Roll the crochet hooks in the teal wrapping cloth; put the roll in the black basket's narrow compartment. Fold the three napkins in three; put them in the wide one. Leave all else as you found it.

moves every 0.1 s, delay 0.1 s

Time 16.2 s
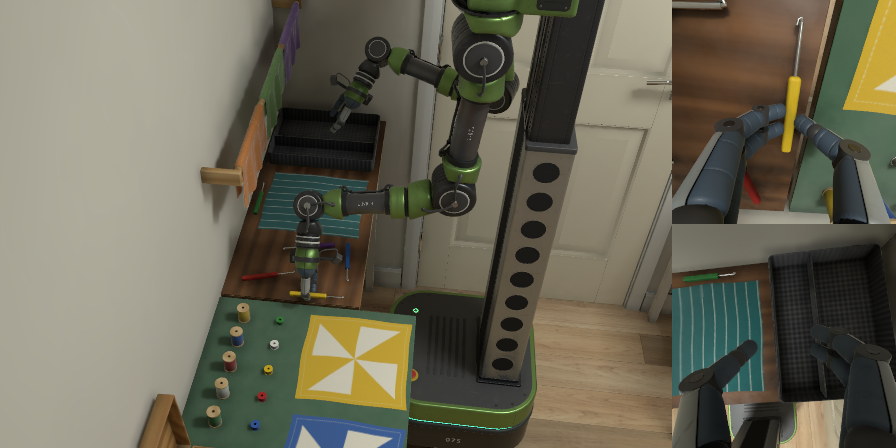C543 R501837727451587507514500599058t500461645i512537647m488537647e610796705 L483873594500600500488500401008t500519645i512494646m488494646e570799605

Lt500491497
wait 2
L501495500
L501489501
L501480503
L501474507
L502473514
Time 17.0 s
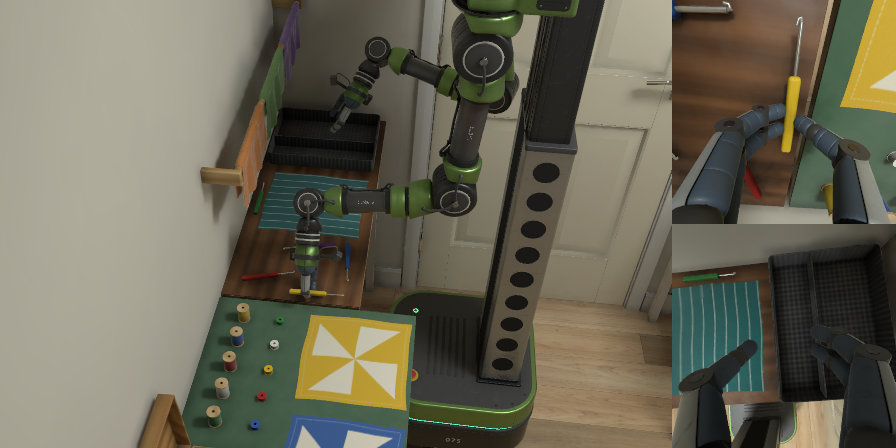C543 R501837727451587507514500599058t500461645i512537647m488537647e610796705 L483869595500600500488500401008t500519645i512494646m488494646e571799605

L502477522
L501485532
L501492539
L501496544
L502498546
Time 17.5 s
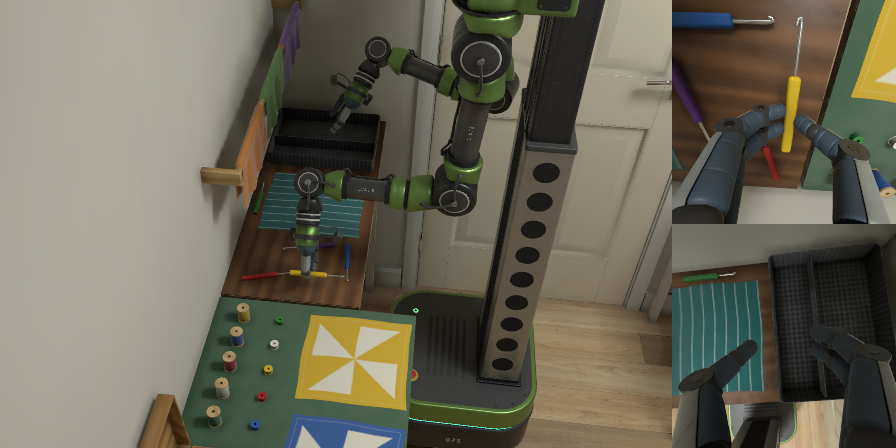C543 R501837727451587507514500599058t500461645i512537647m488537647e610796705 L484862606500600500488500401008t500519645i512494646m488494646e570799606

L502499547
L502499547
L502500546
L501499546501501500500
L501499547
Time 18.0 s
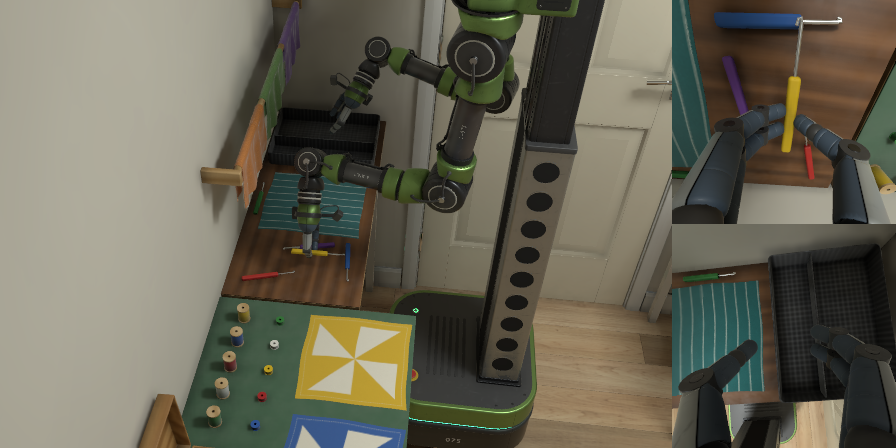C543 R501837727450587507514500599058t500461645i512537647m488537647e610796705 L484862625500600499488499401008t500519645i512494646m488494646e565798609

L502499547
L501499547
L502500546
L501500546
L502499547
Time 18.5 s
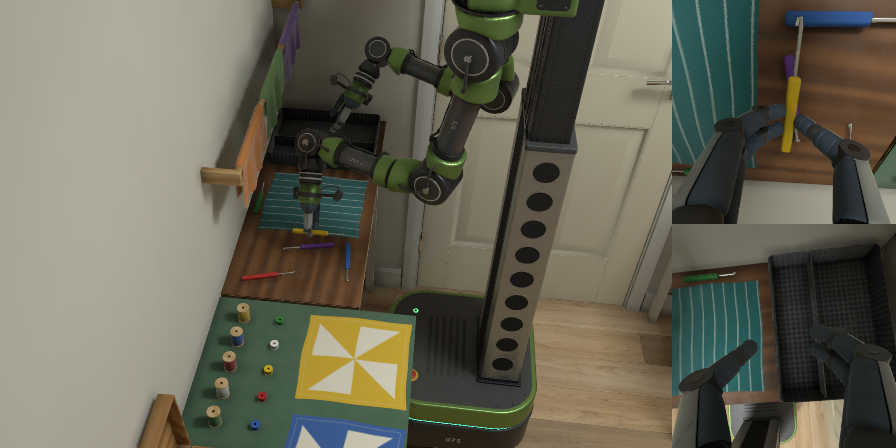C543 R501837727451587507514500599058t500461645i512537647m488537647e610796705 L485862644500600500488500401008t500519645i512494646m488494646e558797616

L502499547
L501499547500501500500
L501499546
L502501545
L502506542
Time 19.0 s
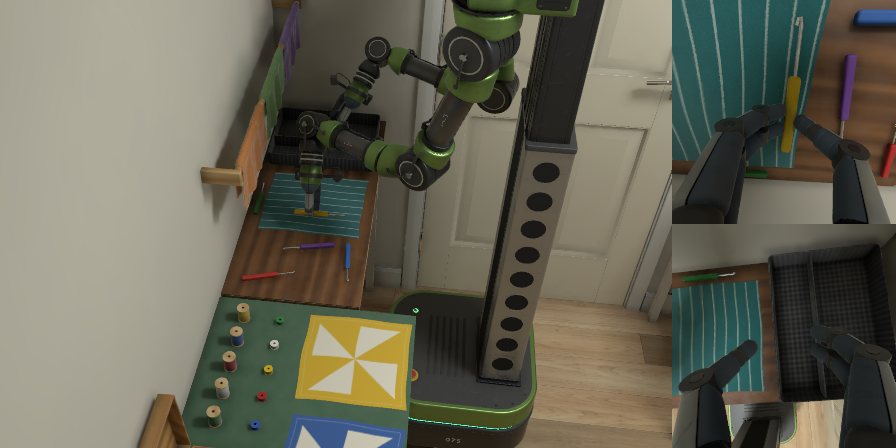C543 R501837727451587507514500599058t500461645i512537647m488537647e610796705 L485862663500600499487499401008t500519645i512494646m488494646e551793626

L502512538
L503518530
L503522523
L503520515
L502516510
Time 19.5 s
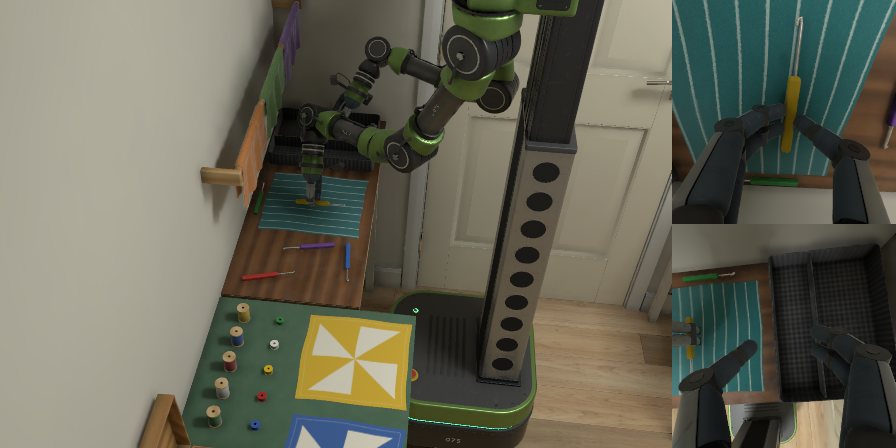C543 R501837727451587507514500599058t500461645i512537647m488537647e610796705 L486868677500600499487499401008t500519645i512494646m488494646e545789635

L501510505
hold
L501501500
hold
hold
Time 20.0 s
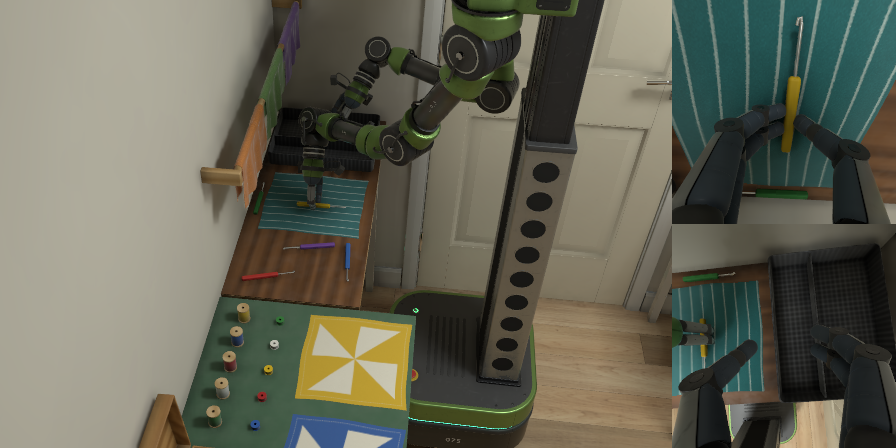C543 R502837727450587507514500599058t500461645i512537647m488537647e610796705 L486872679500600500487500401008t500519645i512494646m488494646e544788637

hold
hold
L500499498
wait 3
Lt500494498i500506497m500506497
Lt500498499i500502499m500502499
Lt500501500i500499500m500499500
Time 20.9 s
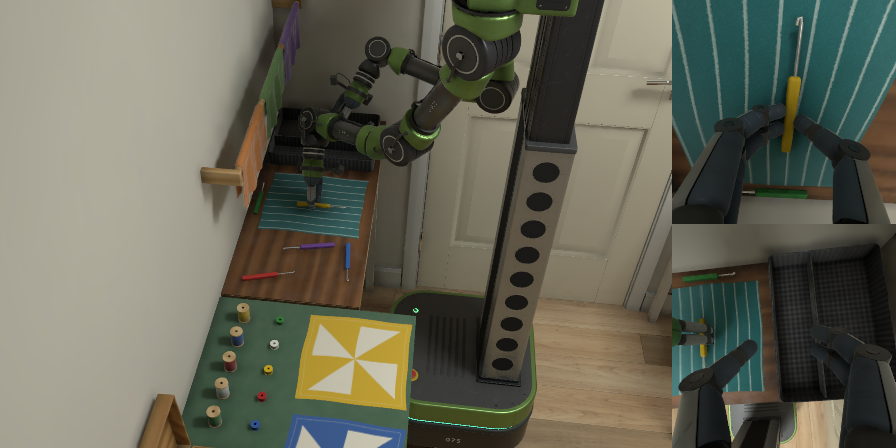C543 R501837727450587507514500599058t500461645i512537647m488537647e610796705 L486872679500600500487500401008t500519645i512494646m488494646e544788637

Lt500502500i500498500m500498500
Lt500503500i500497500m500497500
Lt500504500i500496500m500496500
Lt500506500i500487500m500487500
Lt500503500
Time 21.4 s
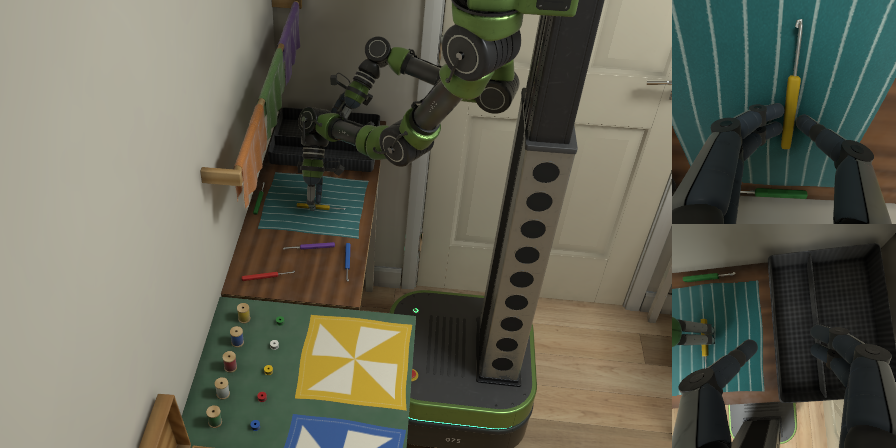C543 R501837727450587507514500599058t500461645i512537647m488537647e610796705 L486872679500600500487500401017t500524645i512490646m488490646e544788637

Lt500500501m500490500
Lt500497501i500495501
hold
Lt500498500
hold
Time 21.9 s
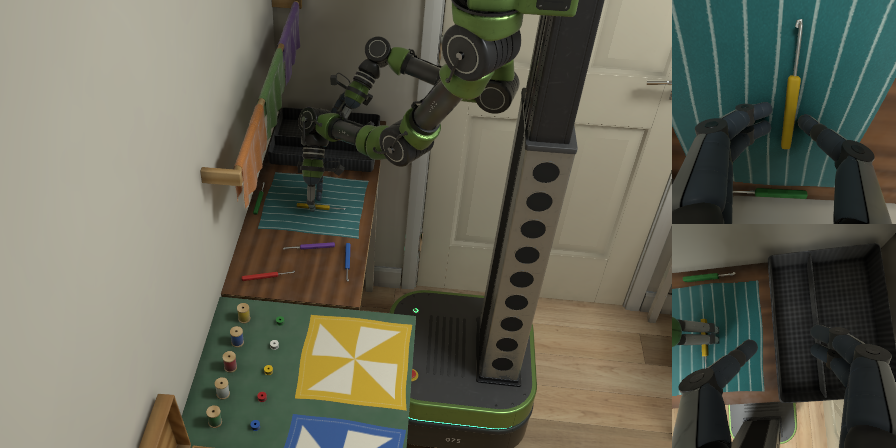C543 R501837727450587507514500599058t500461645i512537647m488537647e610796705 L486872679500600500487500401029t500523646i512478647m488478646e544788637

hold
L501494499
L501488499
L501480497
L501475494
L502476483500498500500
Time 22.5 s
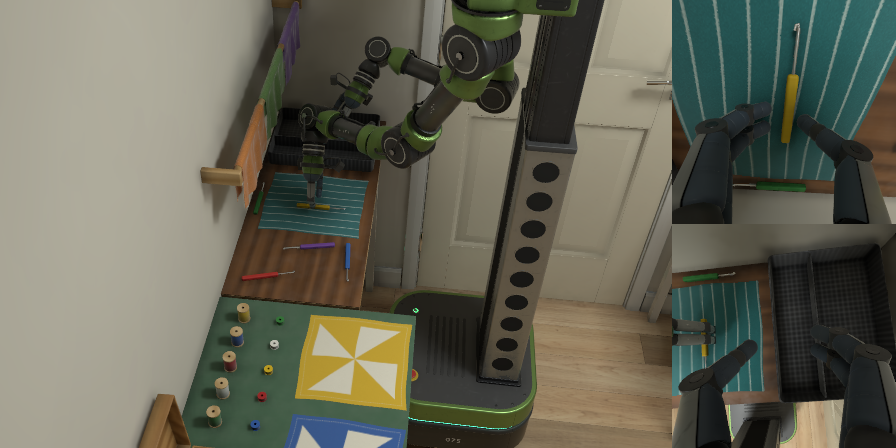C543 R501837727450587507514500599058t500461645i512537647m488537647e610796705 L486866678500600500487500401028t500523646i512478647m488478646e546789635

L502481472500496500500
L503489461500495500500
L504495455500494500500
L504498451500494500500
L504499450500494500500
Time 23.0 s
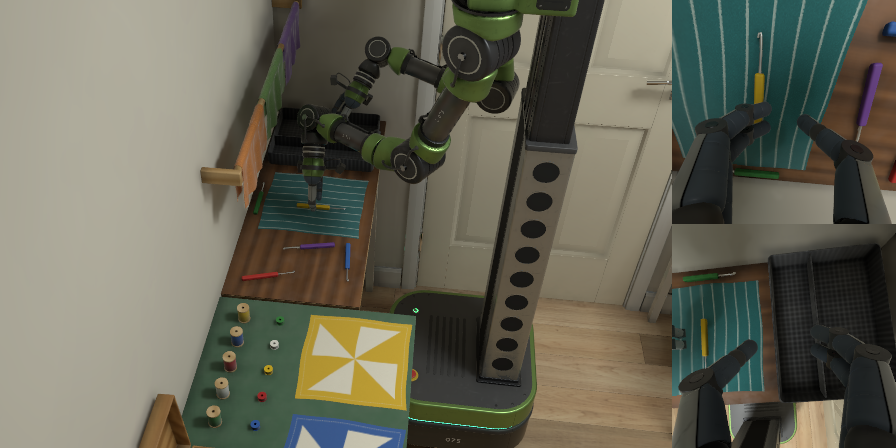C543 R502837727450587507514500599058t500461645i512537647m488537647e610796705 L487862664500600500493500400029t500523646i512478647m488478646e552794625

L504499449500494500500
L505500450500494500500
L505501451500493500500
L504504454500494500500
L503509463500495500500
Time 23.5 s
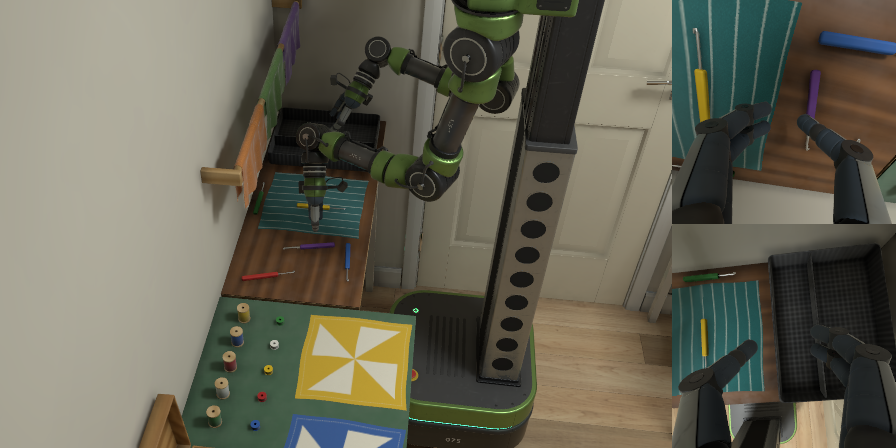C543 R502837727450587507514500599058t500461645i512537647m488537647e610796705 L488862644500600501502501400029t500523646i512478647m488478646e560797614

L503515474
L502517486499498500500
L502517494
L501511498
hold
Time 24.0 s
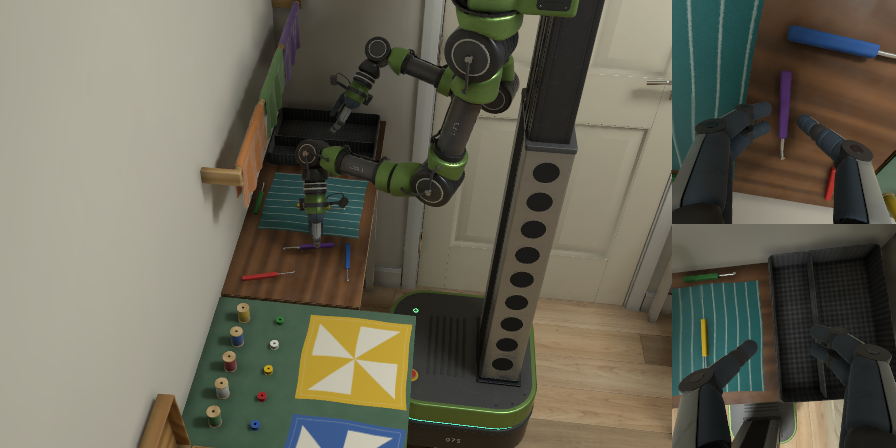C543 R501837727451587507514500599058t500461645i512537647m488537647e610796705 L488868637500600500505500400029t500523646i512478647m488478646e561797612

hold
hold
hold
L502504500500499500500
L502507500
L502510500500498500500
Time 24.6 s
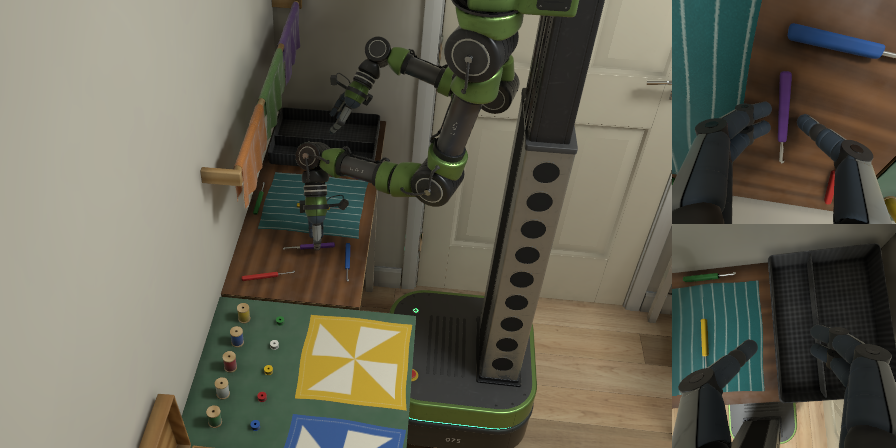C543 R502837727450587507514500599058t500461645i512537647m488537647e610796705 L489870637500600500506500400029t500523646i512478647m488478646e561797612

L502510500
L502507500
L502504500500499500500
hold
hold
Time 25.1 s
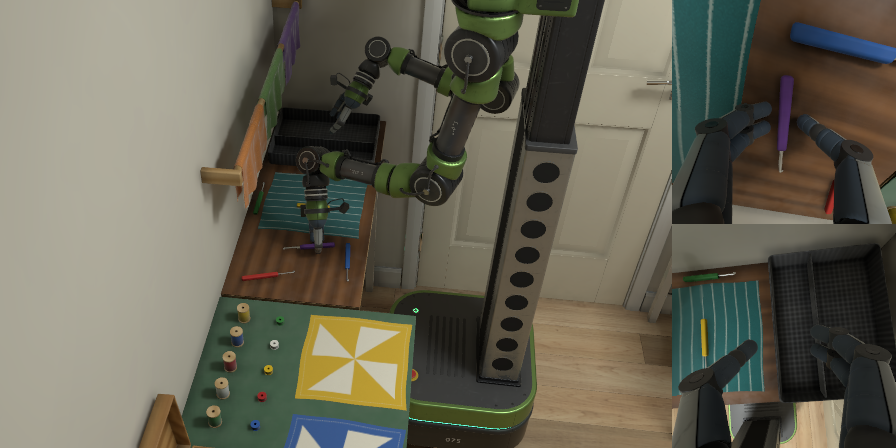C543 R501837727450587507514500599058t500461645i512537647m488537647e610796705 L489873637500600500508500400029t500523646i512478647m488478646e560797613

hold
Lt500495500i500505500m500503501
Li500506500m500504501
Lt500495500i500506500
Lt500495500i500506500m500506500
Lt500495500i500506500m500506500
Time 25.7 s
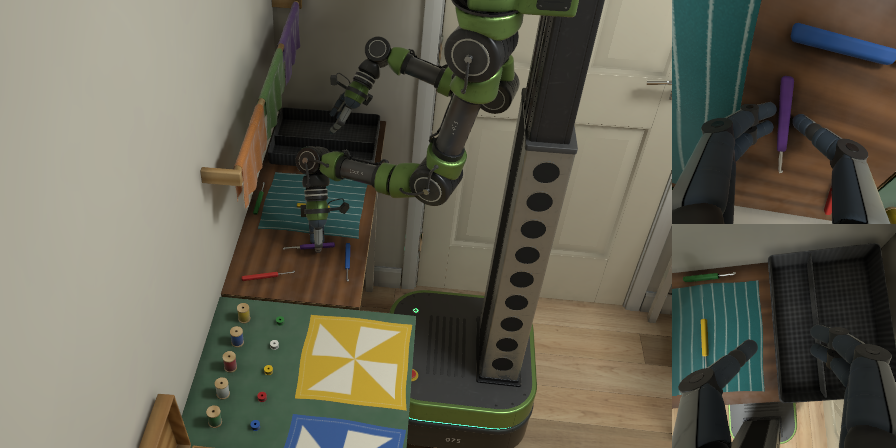C543 R501837727450587507514500599058t500461645i512537647m488537647e610796705 L489873637500600500508500400017t500517646i512484647m488482647e560797613

Lt500495500i500506500m500506500
Lt500494500i500506500m500506500
Lt500500499i500501499m500506499
Lt500496498i500504498m500503498
Lt500492496i500507497m500505497
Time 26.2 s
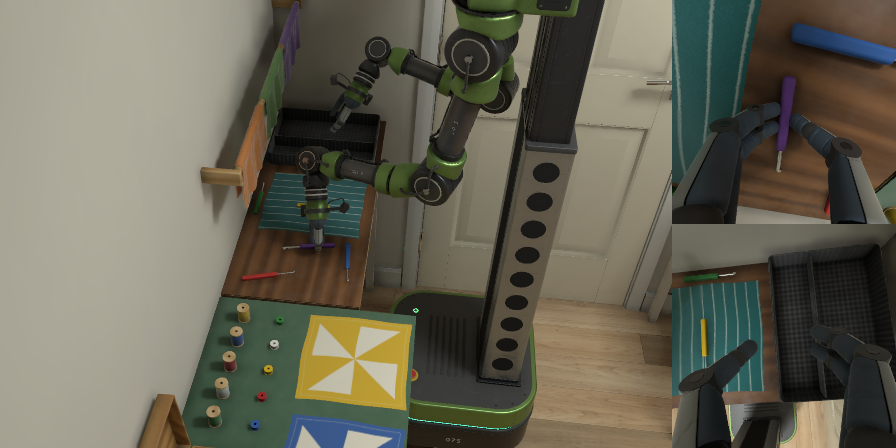C543 R502837727450587507514500599058t500461645i512537647m488537647e610796705 L489873637500600500508500400010t500515646i512488647m488488647e560797613

Lt500487495i500510496m500507497
Lm500508497
hold
Lt500490496
Li500510496
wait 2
L501494501
L501488502
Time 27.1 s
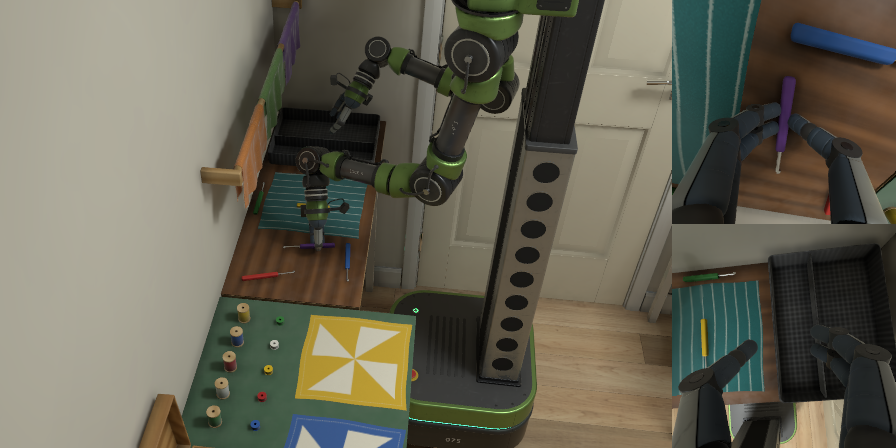C543 R501837727450587507514500599058t500461645i512537647m488537647e610796705 L489873637500600500508500400008t500513645i512488647m488488647e560797613

L501480504
L501475507500501500500
L499476516500503500500
L498481527500505500500
L496488537500507500500
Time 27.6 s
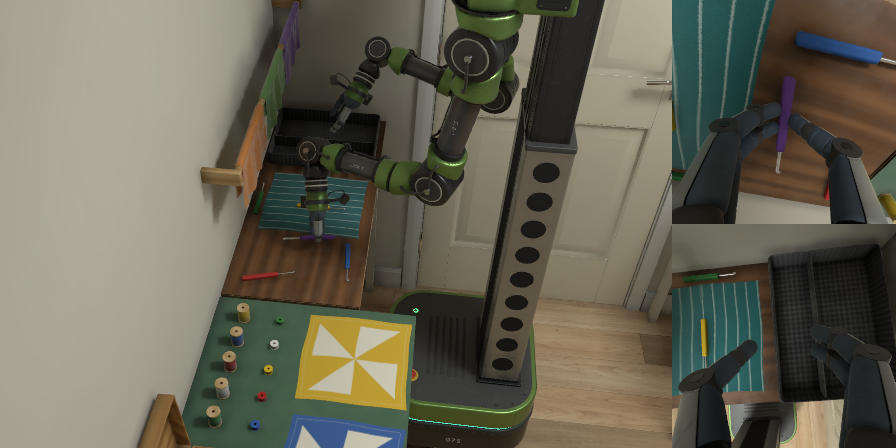C543 R502837727450587507514500599058t500461645i512537647m488537647e610796705 L489865641500600500506500400008t500513645i512488647m488488647e560797614

L495494543501508500500
L495498546501509500500
L495499547501509500500
L495500547500509501500
L495502545500509501500
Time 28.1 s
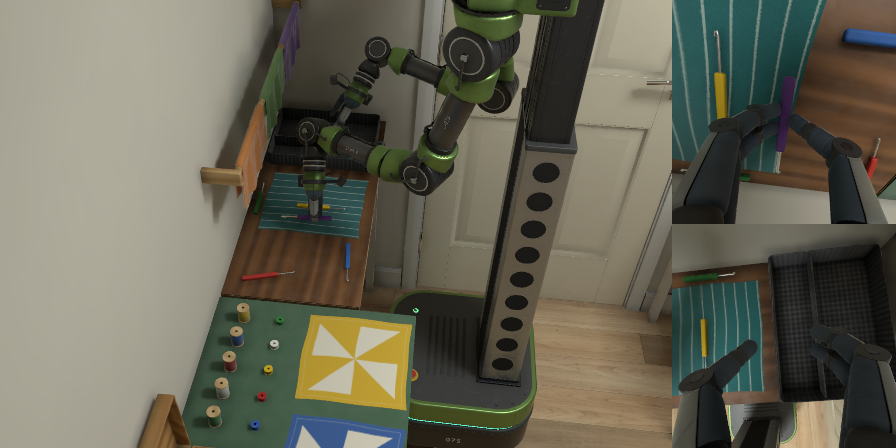C543 R501837727451587507514500599058t500461645i512537647m488537647e610796705 L487863659500600500494500400008t500513645i512488647m488488647e553794623

L497507539500507500500
L499511532501505500500
L501513522
L501512515
L501508507
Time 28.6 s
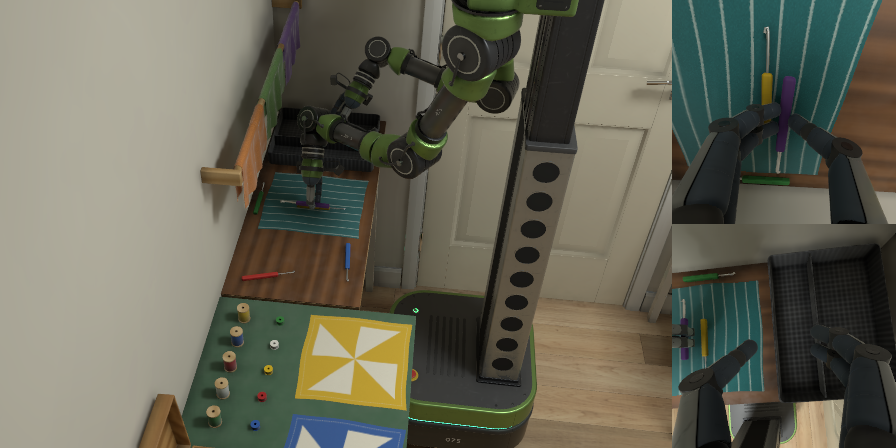C543 R501837727451587507514500599058t500461645i512537647m488537647e610796705 L486867673500600500486500401008t500513645i512488647m488488647e548791631

hold
hold
hold
hold
L501501500
L501502500
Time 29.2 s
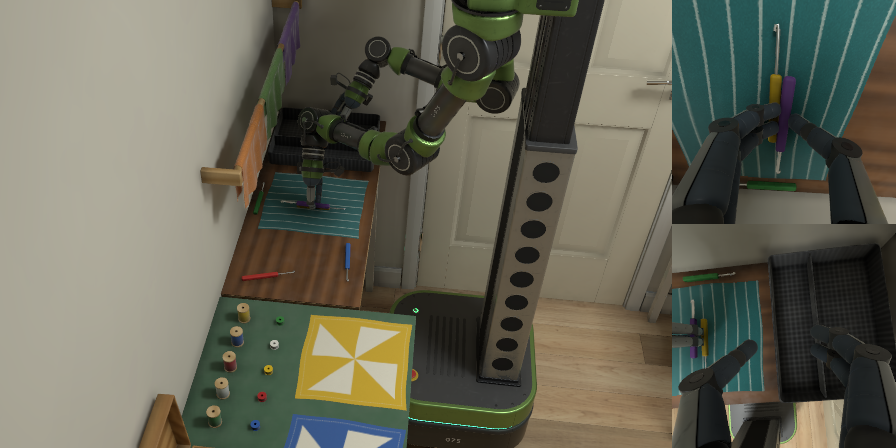C543 R502837727450587507514500599058t500461645i512537647m488537647e610796705 L486868674500600500486500401008t500513645i512488647m488488647e547790632

hold
L501501500
hold
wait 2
Lt500495498i500505498m500505498
Lt500499500i500501500m500501500
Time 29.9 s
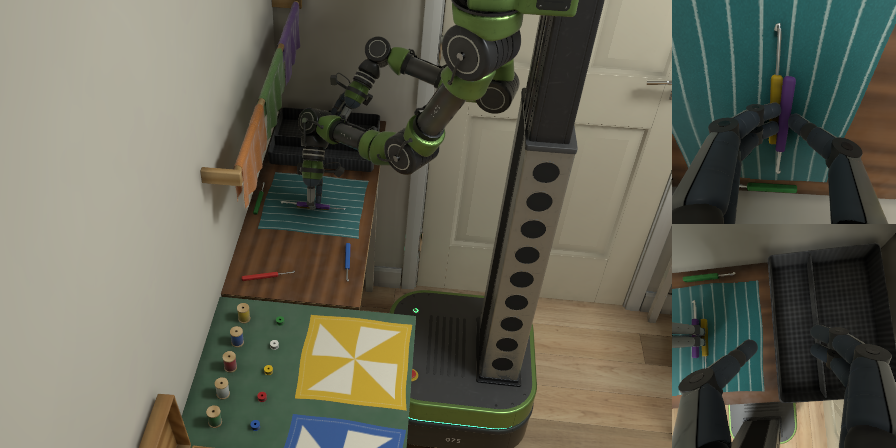C543 R501837727450587507514500599058t500461645i512537647m488537647e610796705 L486869674500600500486500401008t500513645i512488647m488488647e547790632

Lt500501500i500498500m500498500
Lt500502500i500497500m500497500
Lt500504500i500496500m500496500
Lt500508500i500491500m500493500
Lm500493500
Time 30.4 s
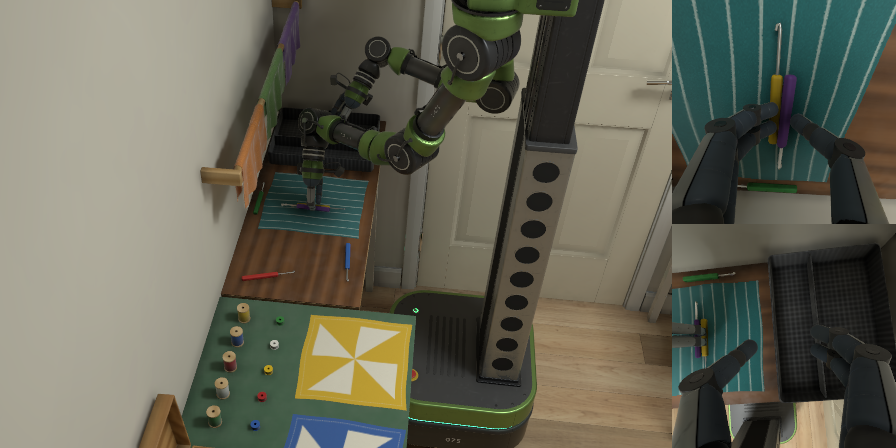C543 R501837727450587507514500599058t500461645i512537647m488537647e610796705 L486869674500600500486500401018t500518645i512483647m488483647e547790632

hold
Li500498499
hold
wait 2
L501494499
L501488498
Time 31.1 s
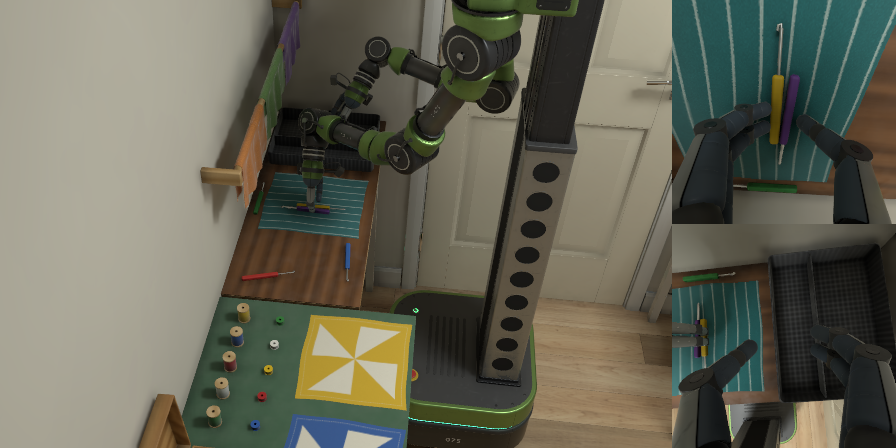C543 R501837727450587507514500599058t500461645i512537647m488537647e610796705 L486869674500600500486500401028t500523645i512478646m488478647e547790632

L499483494
L497481489500499501500
L494484478500497502500
L490490467501496503500
L488495458501495504500
